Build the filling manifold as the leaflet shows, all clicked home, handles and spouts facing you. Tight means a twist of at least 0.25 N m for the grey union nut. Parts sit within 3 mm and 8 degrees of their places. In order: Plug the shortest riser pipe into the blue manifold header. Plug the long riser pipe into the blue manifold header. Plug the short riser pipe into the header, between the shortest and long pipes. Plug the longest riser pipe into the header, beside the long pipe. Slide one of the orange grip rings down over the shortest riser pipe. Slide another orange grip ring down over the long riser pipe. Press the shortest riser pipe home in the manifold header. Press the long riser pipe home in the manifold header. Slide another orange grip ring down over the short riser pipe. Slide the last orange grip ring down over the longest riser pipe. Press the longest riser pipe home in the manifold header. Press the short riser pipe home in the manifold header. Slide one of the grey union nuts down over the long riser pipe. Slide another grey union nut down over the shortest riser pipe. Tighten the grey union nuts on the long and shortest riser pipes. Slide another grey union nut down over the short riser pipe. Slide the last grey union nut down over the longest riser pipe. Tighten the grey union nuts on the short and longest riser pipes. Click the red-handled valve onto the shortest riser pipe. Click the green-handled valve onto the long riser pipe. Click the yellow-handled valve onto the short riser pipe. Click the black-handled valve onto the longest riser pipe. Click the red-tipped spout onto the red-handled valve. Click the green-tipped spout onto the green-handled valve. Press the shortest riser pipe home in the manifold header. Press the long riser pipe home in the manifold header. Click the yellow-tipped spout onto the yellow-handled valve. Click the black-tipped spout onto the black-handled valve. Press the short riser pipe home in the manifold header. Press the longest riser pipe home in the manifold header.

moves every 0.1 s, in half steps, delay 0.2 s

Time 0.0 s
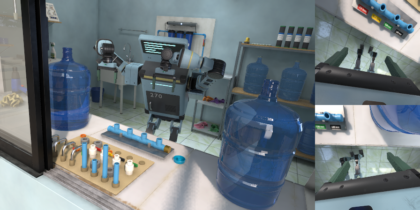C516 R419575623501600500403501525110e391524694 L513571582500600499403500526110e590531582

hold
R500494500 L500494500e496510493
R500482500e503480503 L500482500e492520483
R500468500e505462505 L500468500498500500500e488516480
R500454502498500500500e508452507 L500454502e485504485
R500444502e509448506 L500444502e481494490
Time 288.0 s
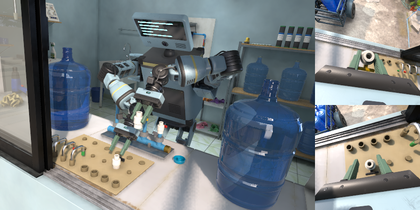C516 R464624477467574441413500549052e435549559 L487573449467574441413500549036e579514496

hold
R498512501
R498524501
R498534501
R498540501
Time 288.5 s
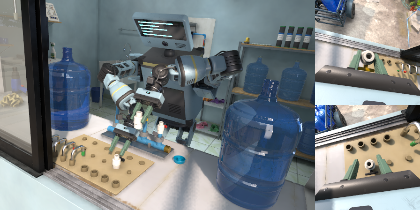C516 R464626477467574442413500549052e434549559 L487573449467574441413500549036e579514496

R500544500e511524499
R500536500
R501528502
R500520500
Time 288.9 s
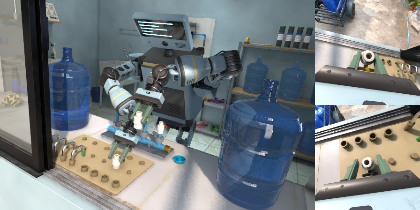C516 R464635477467574441413500549052e436555559 L487573449467574441413500549036e579514496

hold
R500502500
R500500500500498500460
R500500500500498500460
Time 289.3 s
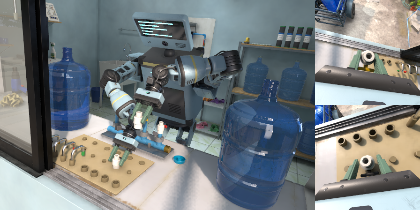C516 R464638477467574441413500549052e437558558 L487573449467574441413500549036e579514496

R498500501500500500460
R500500500500500500490
R500500500500500500490
R500500500500500500490
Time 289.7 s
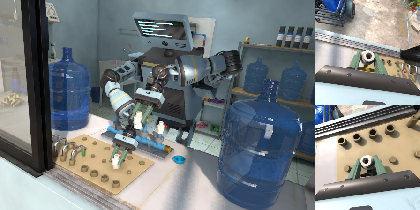C516 R464638477468574441412500548036e437558559 L487573449467574441413500549036e579514496

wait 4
R500490500
R500480500
R500464500
R499448503e489460501
R489432505e479444506
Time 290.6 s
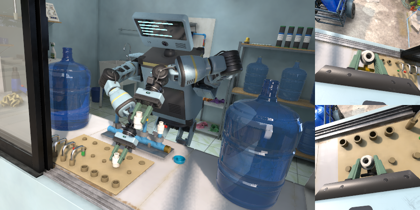C516 R464635477468574441412500548036e436557559 L487573449467574441413500550036e579514496

R481422512
R470420520
R459416525500502500500e456440527
R454416528e453436535
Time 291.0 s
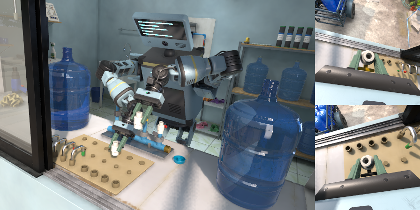C516 R461620479468574441412500548036e431546560 L487573449467574441413500550036e579514496

R454414528e455440539
R453416531e454442546
R453418531e458444549
R452414529502502499500
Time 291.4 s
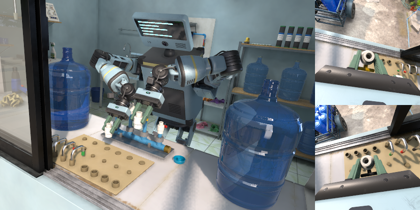C516 R451601485467574441413500549036e421533568 L487573449467574442413500550036e579514496

R452416529
R452414529
R453418531e472458555
R456424527e479458551
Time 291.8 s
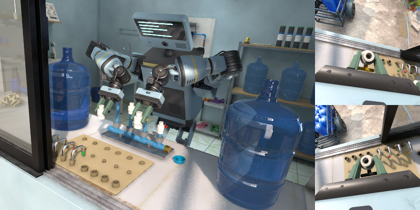C516 R440582492467575442413500549036e412522580 L487573449467574441413500550036e579514496

R459428525
R472448519
R481468512501502502500
R491484505
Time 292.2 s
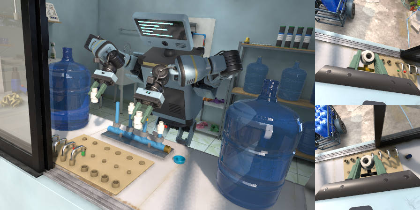C516 R431566498467575442413500549036e406513592 L487573449467574441413500549036e579513496

hold
hold
hold
B497499500
B490497500
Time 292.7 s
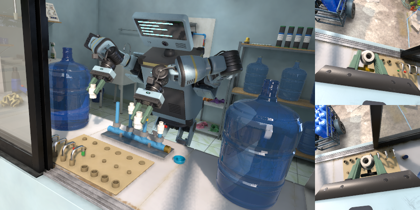C516 R429563499466575443413499550036e405512594 L487573449467574441413500549036e579514496

R501498502 B479494500
B468491500
B458488500
B450486501
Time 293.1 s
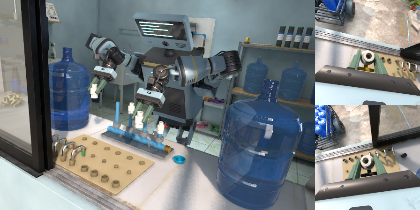C516 R430563504466575443414499550036e406512598 L488574454467574442413500550036e580514500

B445484501
B441483500
B439482500
B439482500
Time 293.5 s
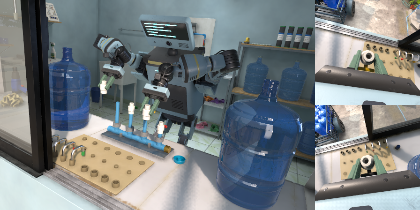C516 R437563528466575443413499550036e411512620 L494573478467574441413500549036e586514522

B441483501
B445485501
B451486500
B459488500
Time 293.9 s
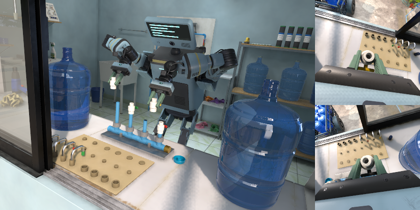C516 R443563555466575442413500550036e418512647 L501573506467574441413500549036e592514549

B468491500
B479494500
B490497500
hold
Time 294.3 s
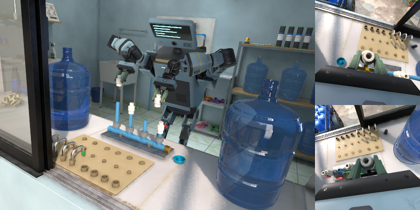C516 R447562573466574442413500550036e422512666 L505572523467574441413500549036e597514568

hold
hold
hold
hold
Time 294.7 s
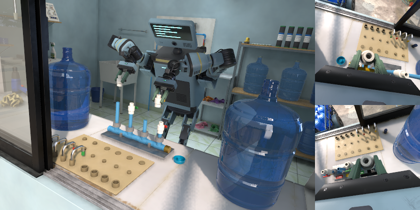C516 R448563573466575443413499550036e423512669 L505573523467574441413500549036e598514571

hold
hold
R500510491 L492508506
R501520484 L484516517
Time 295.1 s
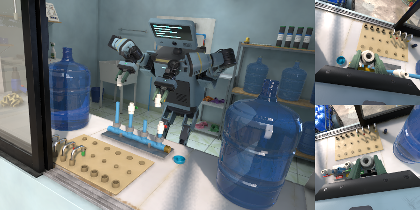C516 R448563573466575443413499550036e423512669 L505573524467574441413500549036e598514571

R499536471 L472530530
R501548462 L462544540
R502550465498498501500 L456552545499500498500e445514499
R500544473 L455552548e445512501
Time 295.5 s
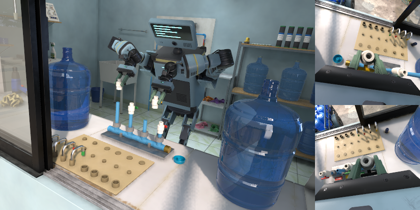C516 R448569569466575443413499550036e424514665 L501578529467574441413500549036e594515570

R500530487 L463548541
R500516496 L474540529502500499500
R502508499 L488528515
L495516507
